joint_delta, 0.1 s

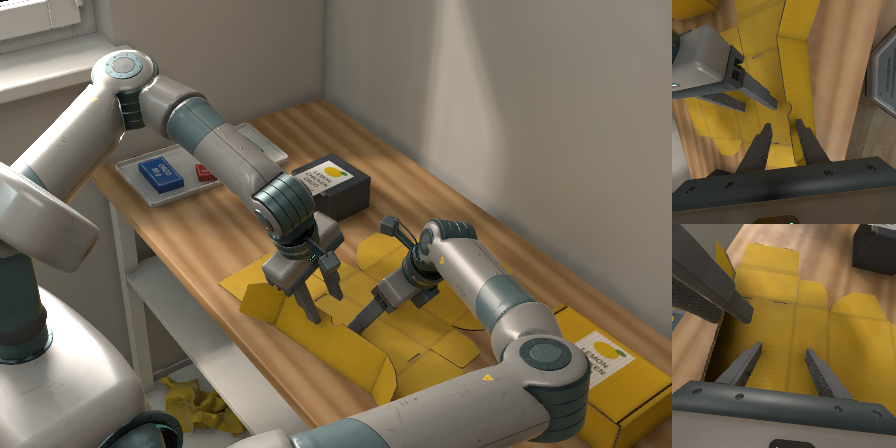R joints 93 27 -99 88 -70 56 -35, 660 -1 19, 0 50 -86, 100 -1 0, 80. L joints 106 22 -102 118 -100 80 6, 574 37 73, 35 0 -94, -94 1 -35, 44. Torso joints 536. Base. Camera -234 -704 1034, 60 54 -59, 68 -73 3

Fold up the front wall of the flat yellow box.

R494496494499493495501502 L513548538529585478470503 B500500500
